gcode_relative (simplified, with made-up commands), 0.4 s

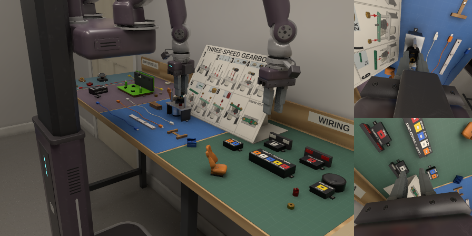R 348 -480 152, -1 0 -100, -97 26 1, 29. L 313 -71 110, 1 0 -100, -100 0 -1, 20. Base. Camera -404 -1040 464, 55 76 -36, 81 -58 1

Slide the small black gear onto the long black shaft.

T2 G91 G1 X0.2 Y-0.2 Z-9.5 A0.0 B0.0 C0.0 S14.8
